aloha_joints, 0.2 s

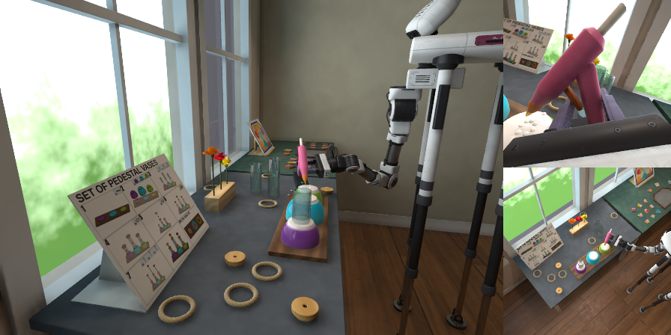R joints -100 -15 41 129 -45 -49 -158, 619 339 925, 89 45 -7, 43 -79 44, 46. Torso joints 679. Base. Camera 259 1554 1255, 43 -87 -26, -90 -44 0
[-1.753, -0.268, 0.717, 2.260, -0.784, -0.849, -2.763, 0.42, 0.679, 0.000, 0.000, 0.000]

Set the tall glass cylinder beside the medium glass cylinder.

[-1.751, -0.275, 0.711, 2.259, -0.801, -0.843, -2.746, 0.56, 0.680, 0.000, 0.000, 0.000]
